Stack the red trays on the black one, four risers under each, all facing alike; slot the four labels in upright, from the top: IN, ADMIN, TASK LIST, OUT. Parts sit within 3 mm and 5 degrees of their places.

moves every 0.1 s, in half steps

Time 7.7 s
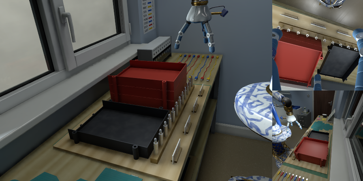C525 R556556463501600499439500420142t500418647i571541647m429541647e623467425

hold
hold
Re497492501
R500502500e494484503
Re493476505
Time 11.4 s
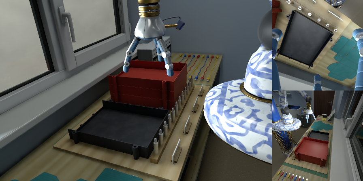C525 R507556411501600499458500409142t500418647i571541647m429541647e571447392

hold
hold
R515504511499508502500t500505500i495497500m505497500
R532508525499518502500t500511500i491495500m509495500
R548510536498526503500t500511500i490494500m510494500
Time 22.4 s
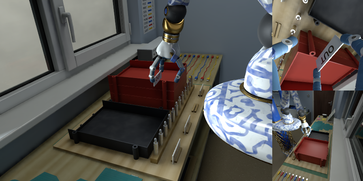C525 R517582453483598511411480540096t500448647i552528646m450527646e555455407

R389500476
R387500477502500501500
R389500476
R389500476502500501500e438536467
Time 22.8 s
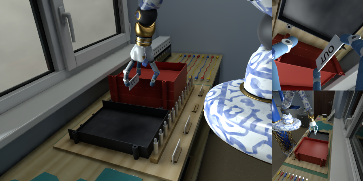C525 R496583449484598511410481540096t500448647i552528646m450527646e541461402

R391500477
R388500478502500501500
R391508482
R392522485502500501500
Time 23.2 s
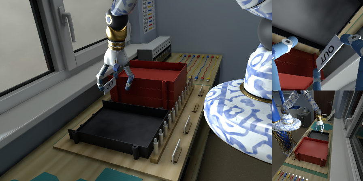C525 R469584443485598512411481541096t500448647i552528646m450527646e528471396

R404546494502500501500
R421572506502500501500
R438586516502500501500
R451592521
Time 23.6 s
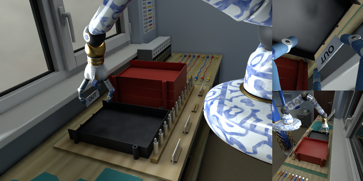C525 R453595443486598513410482541096t500448647i552528646m450527646e514488397

R464580519
R475564516
R481550512
R482544511
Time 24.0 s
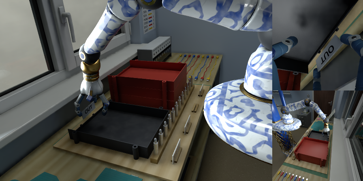C525 R445612447486598513411482541096t500448647i552528646m450527646e509503401

R489528507
hold
hold
hold
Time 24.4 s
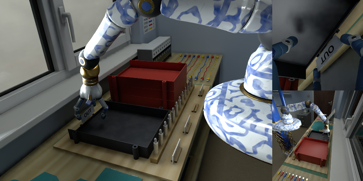C525 R443616448486598513411481541096t500448647i552528646m450527646e508506403

hold
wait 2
R499500502
R496500502501498498500
R496502502
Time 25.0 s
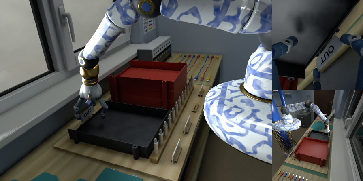C525 R443616448486598514410481540096t500448647i552528646m450527646e507507403

R497504501
R500506500
R501508498
R503506499
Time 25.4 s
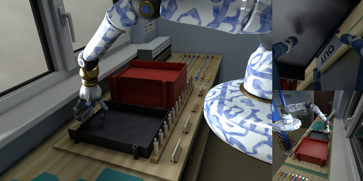C525 R443617448486598514410482540096t500448647i552528646m450527646e507508403

R504502498
R504500498
R501500494
R498500492
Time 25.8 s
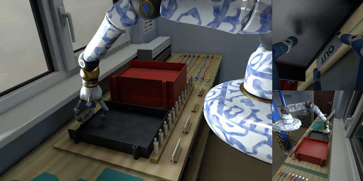C525 R443618447486598514410482540096t500448647i552528646m450527646e507508403

R496500491
R497500494499500502500
R499502497495500504500
R501502503494500503500
